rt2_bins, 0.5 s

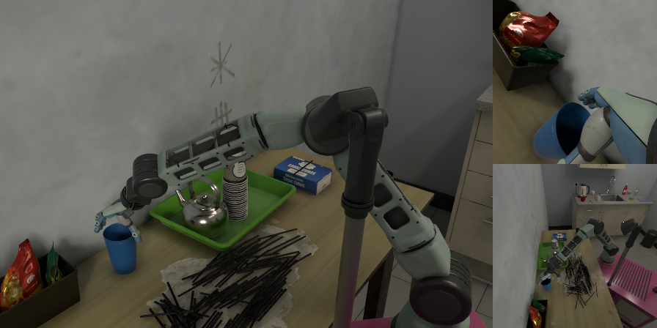R 501 678 113, 0 0 -100, 49 87 0, 81, tips 13 -20 98, 18 99 99, 3 100 99, -11 100 97, -24 97 79. Camera -521 488 852, 87 -12 -48, -13 -99 0

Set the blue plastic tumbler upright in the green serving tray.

0 128 128 119 128 128 128 0 128 129 129 128 126 129 128 126 129 128 126 129 128 126 129
